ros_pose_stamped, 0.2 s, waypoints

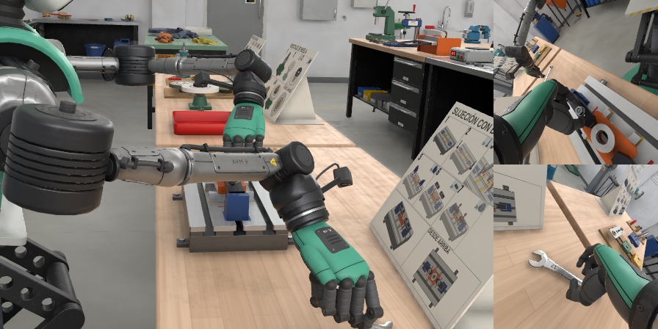R 441 -505 21, 1 -2 -100, 29 -96 2, 15, tips 17 26 106, 17 68 107, 6 43 74, -10 40 66, -22 39 60. L 456 -84 104, 1 -1 -100, 53 85 -1, 17, tips 15 -25 124, 15 -69 125, 6 -43 74, -10 -40 66, -21 -39 60. Base. Camera 32 -1099 437, 39 88 -27, 92 -39 4
right_pose: {position: {x: 0.4408, y: -0.5052, z: 0.0212}, orientation: {x: 0.989, y: 0.145, z: 0.001, w: 0.011}}
right_gripper: {position: 0.0148}
right_thumb: {thumb_x: 0.0171, thumb_y: 0.0260, thumb_z: 0.1063}
right_index: {index_x: 0.0173, index_y: 0.0683, index_z: 0.1074}
right_middle: {middle_x: 0.0063, middle_y: 0.0433, middle_z: 0.0744}
right_ring: {ring_x: -0.0101, ring_y: 0.0401, ring_z: 0.0662}
right_little: {little_x: -0.0217, little_y: 0.0395, little_z: 0.0595}
left_pose: {position: {x: 0.4563, y: -0.0838, z: 0.1038}, orientation: {x: 0.278, y: 0.960, z: -0.004, w: 0.004}}
left_gripper: {position: 0.0166}
left_thumb: {thumb_x: 0.0151, thumb_y: -0.0245, thumb_z: 0.1243}
left_index: {index_x: 0.0150, index_y: -0.0692, index_z: 0.1254}
left_middle: {middle_x: 0.0063, middle_y: -0.0430, middle_z: 0.0741}
left_ring: {ring_x: -0.0098, ring_y: -0.0403, ring_z: 0.0663}
left_little: {little_x: -0.0214, little_y: -0.0392, little_z: 0.0598}
base: {forward: 0.0000, left: 0.0000, turn_left: 0.000}

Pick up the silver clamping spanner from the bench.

right_pose: {position: {x: 0.4427, y: -0.5064, z: 0.0068}, orientation: {x: 0.988, y: 0.152, z: 0.001, w: 0.013}}
right_gripper: {position: 0.0153}
right_thumb: {thumb_x: 0.0169, thumb_y: 0.0259, thumb_z: 0.1062}
right_index: {index_x: 0.0172, index_y: 0.0684, index_z: 0.1075}
right_middle: {middle_x: 0.0062, middle_y: 0.0434, middle_z: 0.0743}
right_ring: {ring_x: -0.0101, ring_y: 0.0400, ring_z: 0.0665}
right_little: {little_x: -0.0215, little_y: 0.0395, little_z: 0.0596}
left_pose: {position: {x: 0.4559, y: -0.0829, z: 0.1043}, orientation: {x: 0.278, y: 0.961, z: 0.000, w: 0.000}}
left_gripper: {position: 0.0167}
left_thumb: {thumb_x: 0.0150, thumb_y: -0.0247, thumb_z: 0.1243}
left_index: {index_x: 0.0144, index_y: -0.0686, index_z: 0.1250}
left_middle: {middle_x: 0.0062, middle_y: -0.0432, middle_z: 0.0744}
left_ring: {ring_x: -0.0099, ring_y: -0.0400, ring_z: 0.0654}
left_little: {little_x: -0.0212, little_y: -0.0392, little_z: 0.0599}
base: {forward: 0.0001, left: 0.0000, turn_left: 0.001}
